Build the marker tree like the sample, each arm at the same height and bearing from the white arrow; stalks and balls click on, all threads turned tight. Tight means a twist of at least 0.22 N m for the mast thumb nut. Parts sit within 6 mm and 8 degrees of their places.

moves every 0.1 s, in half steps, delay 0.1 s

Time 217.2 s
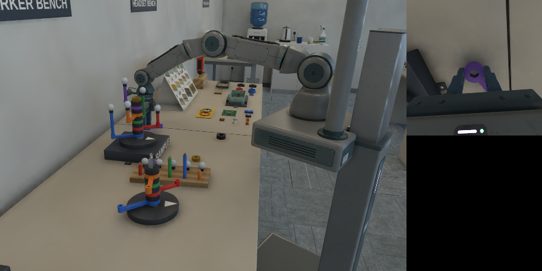C522 R436628603499600500529500596037e512532577

R500390500
R500380500
R500376500
R503378495499498498500
R502384487499492498500
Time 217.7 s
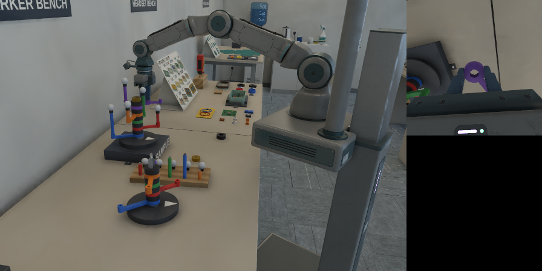C522 R437596603500600500529500596037e517514575

R506396465500482500500
R510410443500474500500
R515424418500462500500
R518438401499452498500
R521448389499448498500
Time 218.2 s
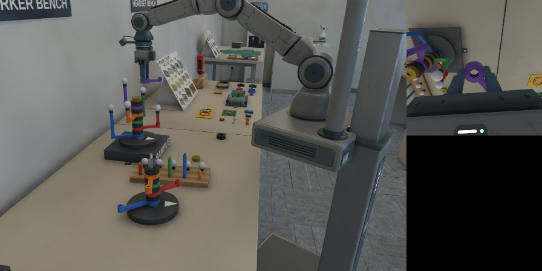C522 R440573586500600501499499600037e524496567

R522456385498446501500
R522460385498446501500
R522464385499446498500
R521474383499444498500
R522482379500442500500
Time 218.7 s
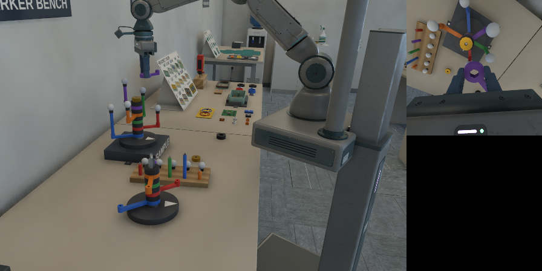C522 R446562554500600500449500586037e531484556

R522490379500442500500
R522496379498444501500
R522502379498444499500
R525504380500442500500
R523510381500442500500
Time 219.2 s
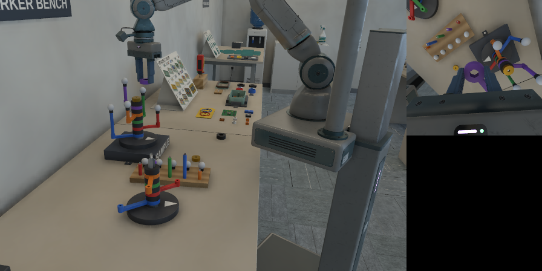C522 R452562520500600500412500547037e533480545

R523516381500442500500
R521524383498444501500
R521532383498446501500e477524465
R522540385500446500500
R521546387500446500500
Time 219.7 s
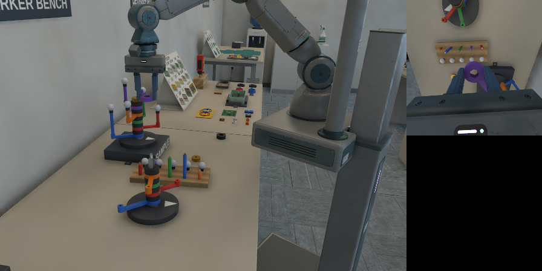C522 R458569488500600500400500495037e528486535

R521550387498448501500
R522552393498450501500
R520554404500454500500
R515554416500460500500
R511546440498470501500
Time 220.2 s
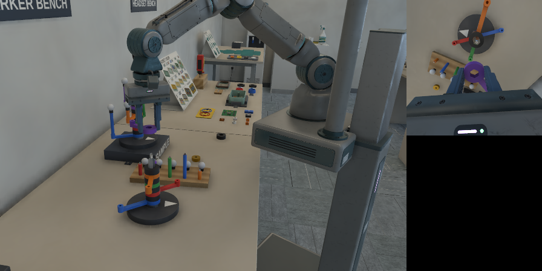C522 R463584460500600501412500452037e520498520

R508534464498482501500
R504518484500492500500
R501510496500498500500
hold
hold
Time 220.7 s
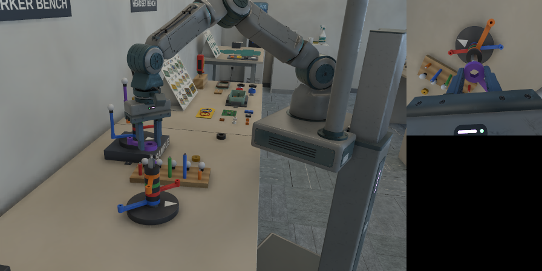C522 R464589455500600500417500444037e519501517

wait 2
R501502498
R503506495
R504512493
R505516490
R506522492
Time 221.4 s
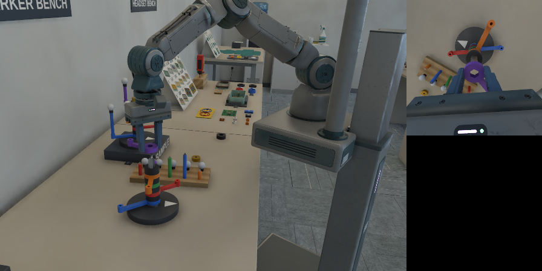C522 R465591454500600500417500445037e518503516

R503528495
R502530499
R500530500
R500526500
R500522500500502500500
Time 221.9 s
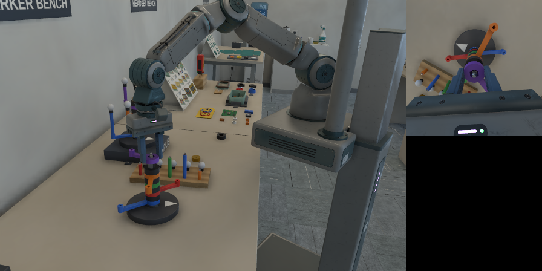C522 R465598453500600500417500445037e517505514

R501514502
R501508502
R500504500
hold
hold
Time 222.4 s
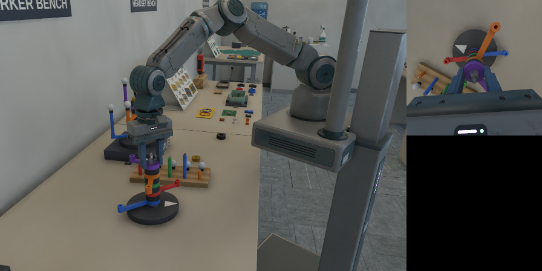C522 R465602452500600500416500445037e516507514

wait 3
R501500502500500500519
hold
hold
R500500500
hold
hold
R500484500
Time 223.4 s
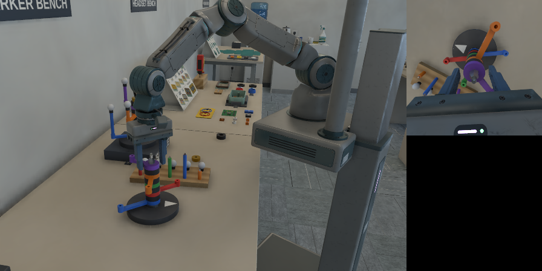C522 R465602453500600500416500445056e516507514

R500466500
R501442504
R506428513
R514436533
R523458556500502500500
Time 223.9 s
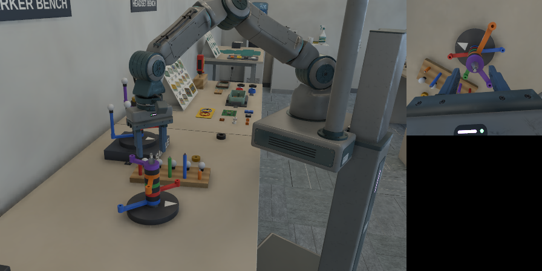C522 R466589454500600500416500445056e520498518

R532492580
R540518599500504500500
R543530608
R544534612499504498500
R546534612499504498500
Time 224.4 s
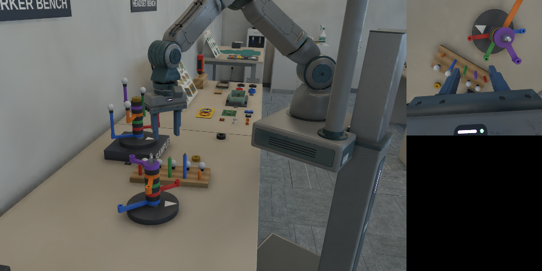C522 R476591479499600500415499447056e528486536

R546534612500504500500
R545534610500504500500
R545536610502504499503
R543536610502504499500
R543534610500504500500
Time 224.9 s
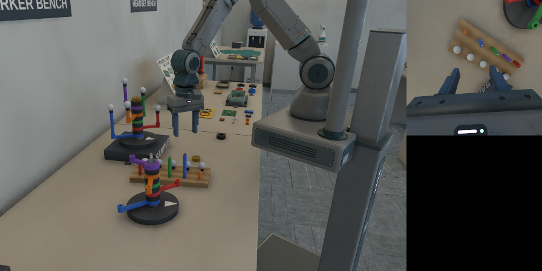C522 R488601509499600500413500451059e536479550

R545534610499504498500
R545534610499504498500
R543534610500504500500
R545534610500504500500
R545536610500504500500
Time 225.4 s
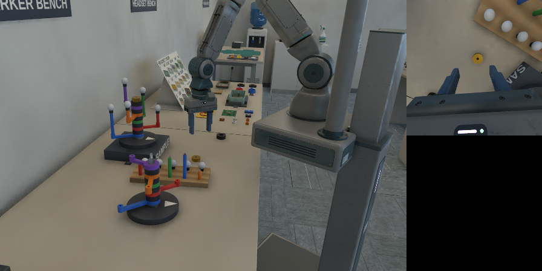C522 R498609537500600500412500453059e540478562

R545536610502504499500
R545534608502504499500
R543534608500504500500
R543536610500504500500
R543536608
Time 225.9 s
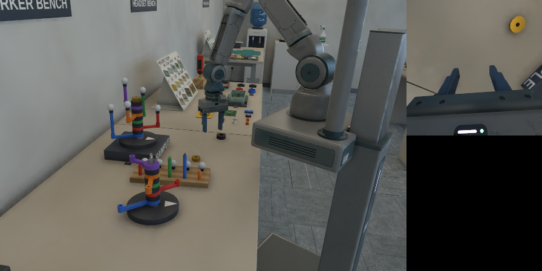C522 R512620570500600500410500457059e547482581

R539532597500502500500
R534526586500504500500
R525520563
R516512539
R507504517
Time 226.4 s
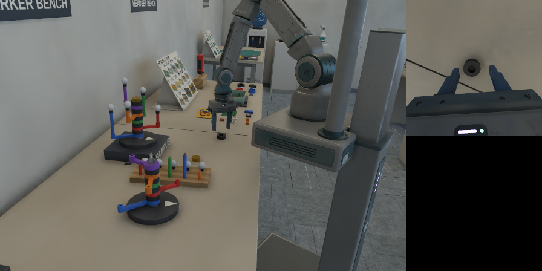C522 R521628593500600499409500459059e553487594

hold
hold
hold
R498504501
R498510499
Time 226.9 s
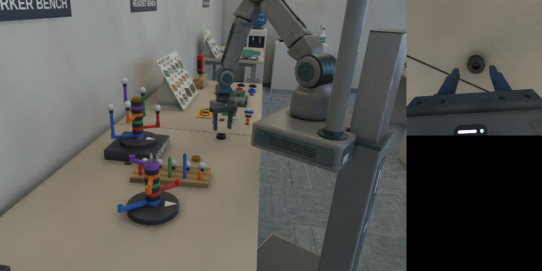C522 R521628594500600500409500459059e553488594

R495520497
R495528497
R498532499
R499530498
R500524500
